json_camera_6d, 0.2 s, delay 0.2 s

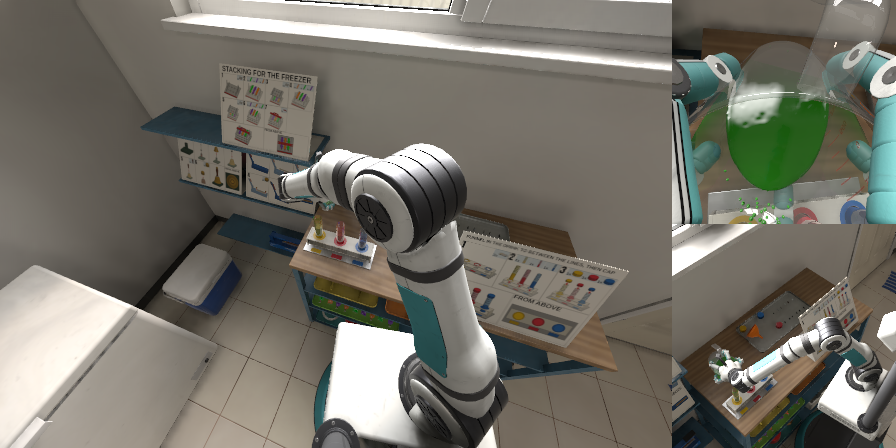R -8 -136 828, 44 -15 89, 44 89 -7, 107, tips 0 -59 146, 55 -19 146, 36 48 147, -39 52 147, -58 -19 146. Base. Camera 818, 0 -61 -79
{"arm": {"position": [-0.008, -0.136, 0.828], "rotation": [0.781, -0.423, -0.460, 0.444, 0.893, -0.068], "gripper": 0.107, "thumb": [0.000, -0.059, 0.146], "index": [0.055, -0.019, 0.146], "middle": [0.036, 0.048, 0.147], "ring": [-0.039, 0.052, 0.147], "little": [-0.058, -0.019, 0.146]}, "base": [0.000, 0.000, 0.000]}

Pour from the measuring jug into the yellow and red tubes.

{"arm": {"position": [0.017, -0.126, 0.820], "rotation": [0.774, -0.423, -0.471, 0.450, 0.891, -0.061], "gripper": 0.093, "thumb": [0.000, -0.025, 0.138], "index": [0.006, -0.005, 0.128], "middle": [0.009, 0.006, 0.130], "ring": [-0.011, 0.009, 0.133], "little": [-0.009, -0.002, 0.129]}, "base": [0.000, 0.000, 0.000]}
